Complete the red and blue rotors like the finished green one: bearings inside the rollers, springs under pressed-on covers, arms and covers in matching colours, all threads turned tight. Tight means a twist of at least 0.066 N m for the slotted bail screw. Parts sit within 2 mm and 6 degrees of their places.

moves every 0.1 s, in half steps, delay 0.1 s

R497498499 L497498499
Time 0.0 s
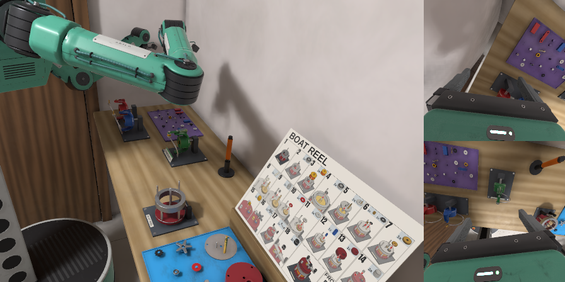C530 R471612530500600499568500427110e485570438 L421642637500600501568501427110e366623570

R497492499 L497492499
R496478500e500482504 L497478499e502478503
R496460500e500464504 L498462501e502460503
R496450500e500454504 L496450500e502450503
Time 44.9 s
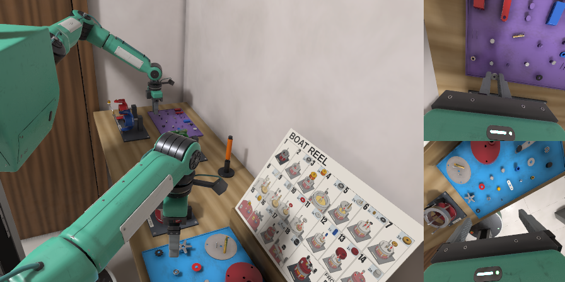C530 R490639376499600499506500400110e442596296 L441677611499600500541500409016e364572595

L432412475e425438483
L417406469500500500500e413430474
L405408465e407424464
L399420462e407424455
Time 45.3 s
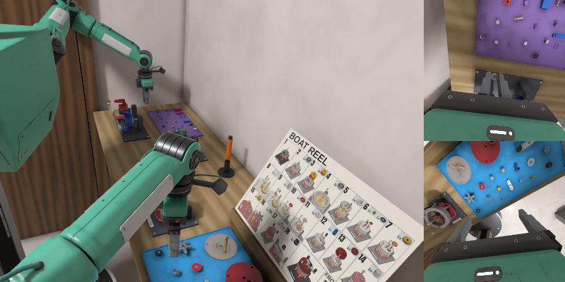C530 R490638376499600499506500400110e442596296 L428660606500600500541500409016e349559591

L387446457492500498500e404432447
L381474451483500494500e406446442
L386500451475500489500e414464444
L398514456475500489500e425484451
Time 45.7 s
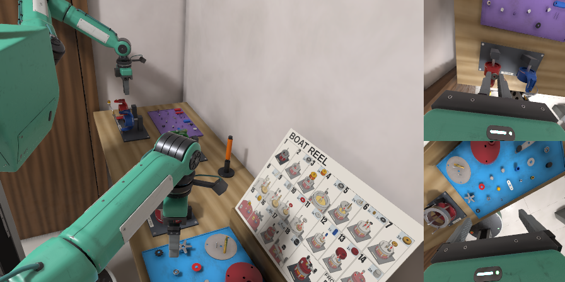C530 R490639376499600500506500400110e442596296 L406649598502600495541495409016e328545580

L426524469482500492500
L458526483488502495500
L483516494
hold
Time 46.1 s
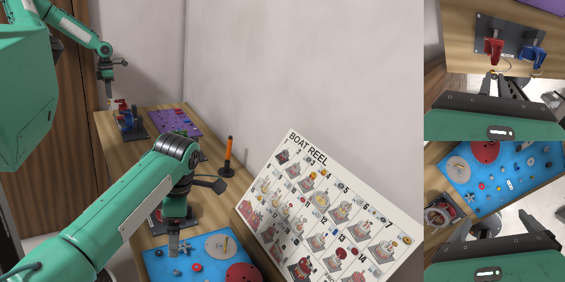C530 R490638376499600500506500400110e442596296 L390653591508598481540479411016e317543573

hold
hold
L497504499
L497508499
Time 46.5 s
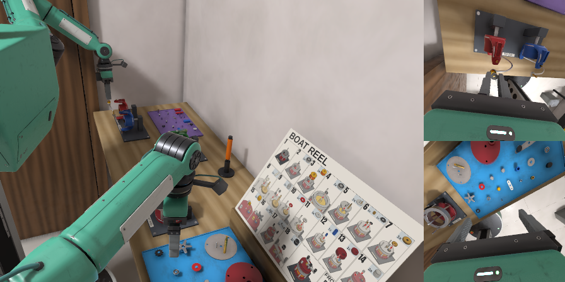C530 R490639376499600500506500400110e442596296 L390654591508598481540479411016e317543573

L498506497
L500502496
L499500494
L500500496501500502500
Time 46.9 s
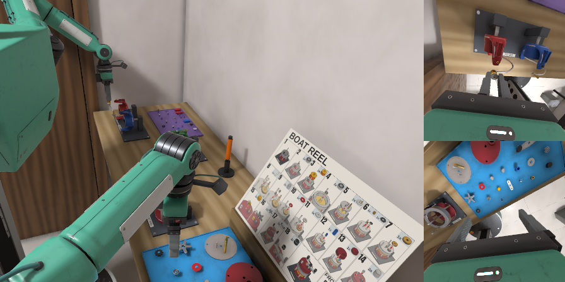C530 R490639376499600499506500400110e442596296 L390655591508598481540479411016e317544574

L498500497510500506500
L498500497519500509500
L496500498525500511500
L497500499525500511500
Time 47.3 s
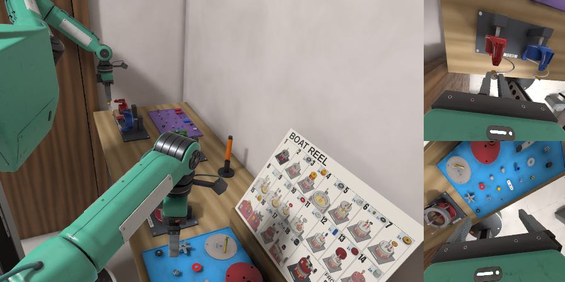C530 R490638376499600499506499400110e442596296 L390655591505599488540487409016e320541574

L497498499516500507500
L497498499506500503500
hold
hold
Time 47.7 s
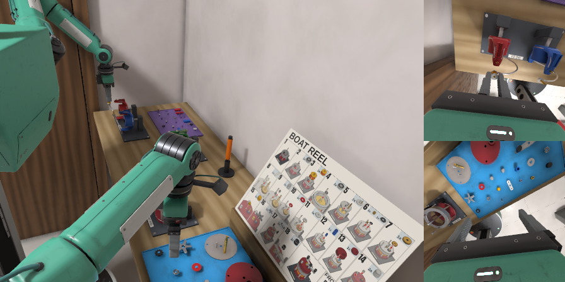C530 R490639376499600500506500400110e442596296 L390655591500600500541500409016e323538575

hold
L497502499
L497506499500500500510
L497504499500500500506
hold
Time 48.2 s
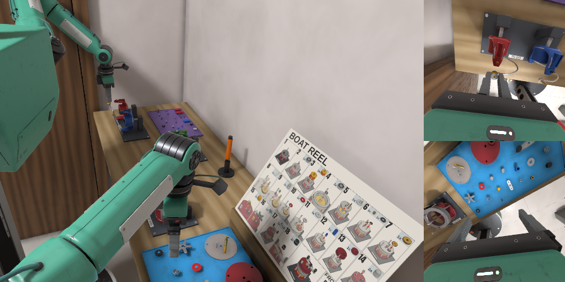C530 R490639376499600500506500400110e442596296 L390656591500600500541500409026e324538575

hold
hold
hold
L499482498
L503466498
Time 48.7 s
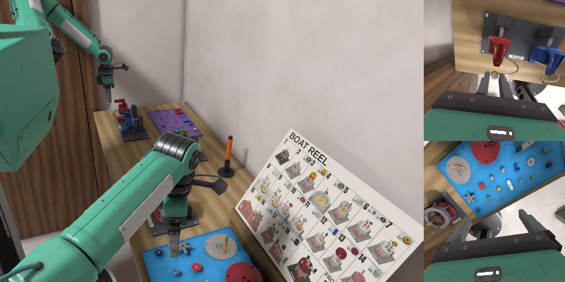C530 R490639376499600500506500400110e442596296 L390656591499600500541500409022e324538575

L523464496
L551472491
L585480490e540532537
L610490489e560548551
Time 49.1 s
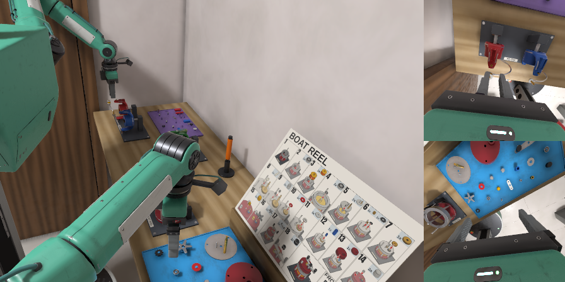C530 R490638375499600500506500400110e442596296 L397650590499600500541500409022e324537575

L618504489e575560558
L617520487e586568556
L615536486e596578553
L610552487e599588546
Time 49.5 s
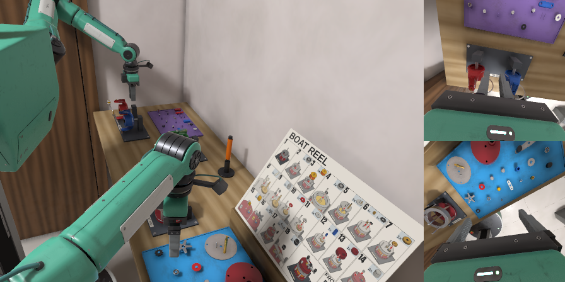C530 R490639376499600499506500400110e442596296 L422652588499600500541500409022e339548586

L601564490
L594572491
L587578491
L578574491
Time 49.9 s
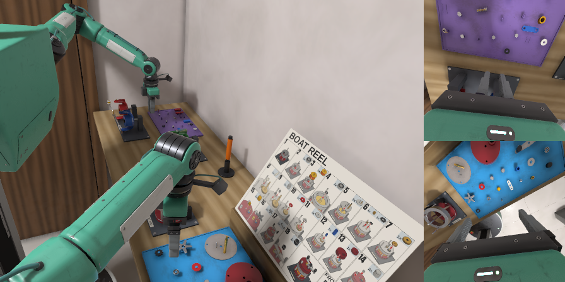C530 R490639376499600499506500400110e442596296 L443666586499600499541500409022e359566594

L559560491
L541540495
L520518498
L503504498
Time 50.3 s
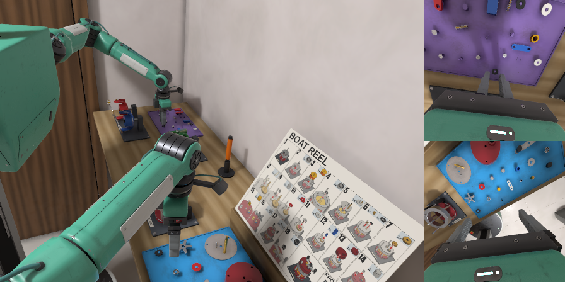C530 R490639376499600499506500400110e442596296 L455678585499600500541500409022e372580595

hold
hold
L497506499
L498516501
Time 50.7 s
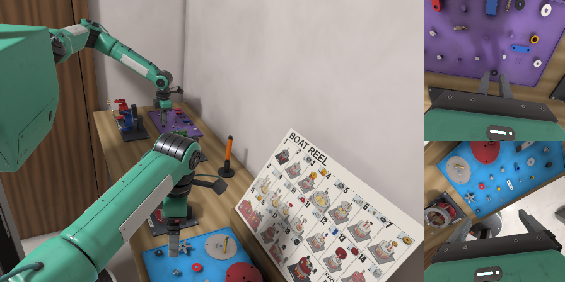C530 R490638376499600500506500400110e442596296 L455678585499600500541500409022e373580595

L499518498
L499514498
hold
hold
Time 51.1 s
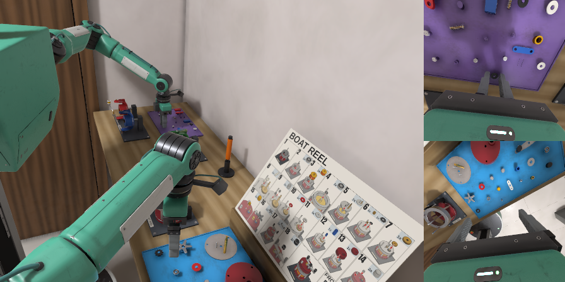C530 R490639376499600499506500400110e442596296 L455682585499600500541500409022e374582595

hold
L499498498500500500478
hold
hold
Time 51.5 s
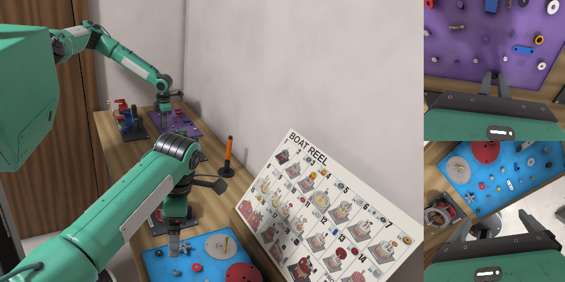C530 R490638376499600500506500400110e442596296 L455682585499600500541500409015e374582595

hold
L497498499
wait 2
L499484498
L496468498
L487458501
L473454502
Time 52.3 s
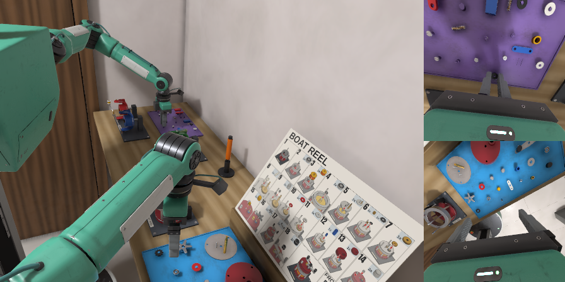C530 R490639376499600499506500400110e442596296 L455679585499600500541500409015e373581595

L451442508
L428428512
L411420515
L403418517e412420480
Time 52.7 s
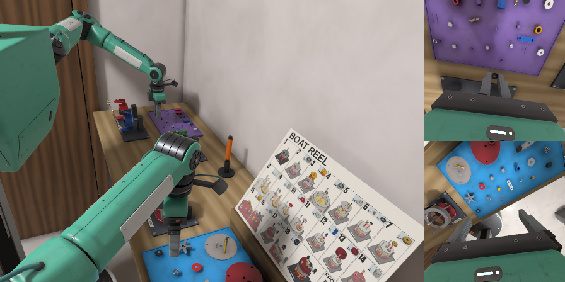C530 R490639376499600499506500400110e442596296 L446668587500600500541500409015e363570595

L397422518
L393432519
L386452518492500498500
L383470517483500494500e404438447
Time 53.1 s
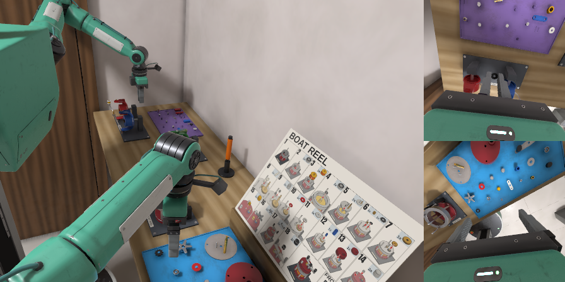C530 R490638376499600500506500400110e442596296 L425653591500600500541500409015e343552588

L388494514478500490500e414470453
L400512512477500488500
L431522508482500492500
L463524503489500497500
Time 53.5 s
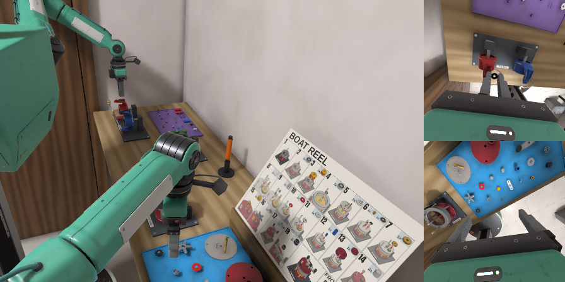C530 R490638376499600500506500400110e442596296 L402650594506599486540484410015e325544578

L487516501
hold
hold
hold
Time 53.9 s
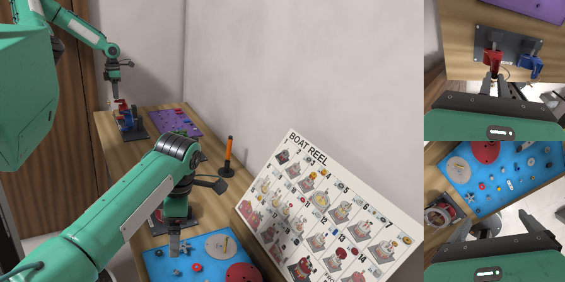C530 R490639376499600499506500400110e442596296 L397654595508598481540479411015e323545578

L496502498
L498508497
hold
L500502496
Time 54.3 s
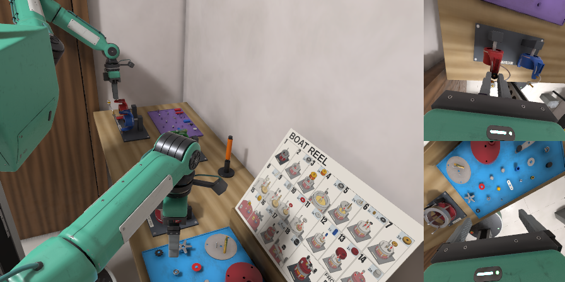C530 R490638376499600500506500400110e442596296 L397655594508598481540479411015e323545578

hold
L499498494502500499500
L500498496511500503500
L498498497519500509500
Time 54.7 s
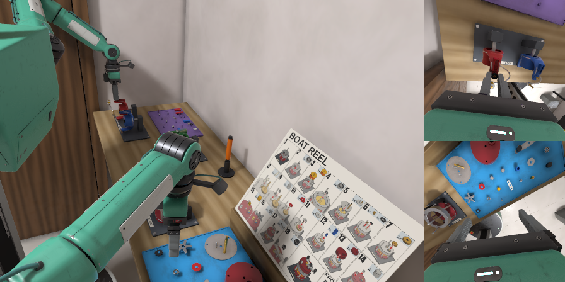C530 R490639376499600499506500400110e442596296 L397655594508598481540480411015e324545578

L499498498525500511500
L497498499525500511500
L497498499516500507500
hold
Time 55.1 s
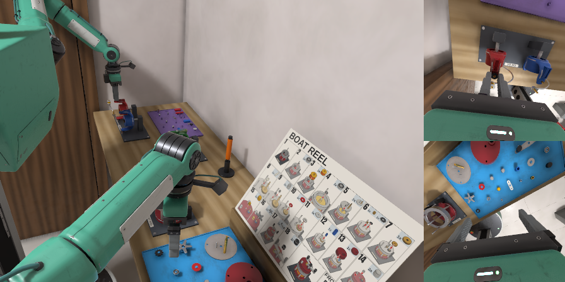C530 R490639376499600499506500400110e442596296 L397655594501600497541497409015e328540578

hold
hold
hold
hold
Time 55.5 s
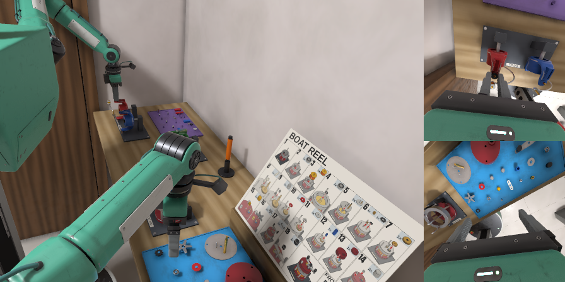C530 R490638376499600500506500400110e442596296 L397655594500600500541500409015e328540578

L497502499
L497506499500500500510
L497506499500500500507
hold
hold
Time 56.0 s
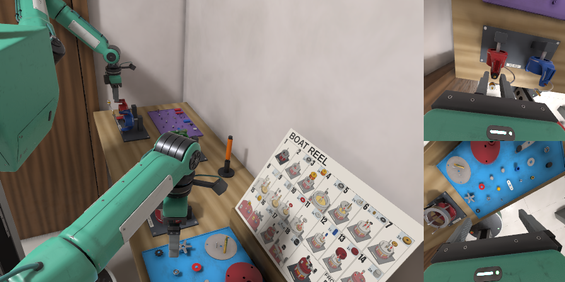C530 R490639376499600500506500400110e442596296 L397657594500600500541500409023e329540579

hold
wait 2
L499482498
L502466499500500500496
L520462507
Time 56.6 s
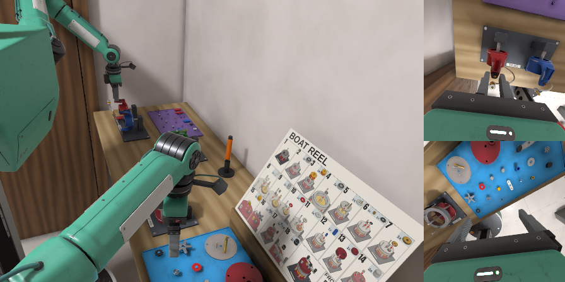C530 R490639376499600499506500400110e442596296 L397656594500600500541500409022e329540579

L544470516
L575482530
L598494540
L607518544
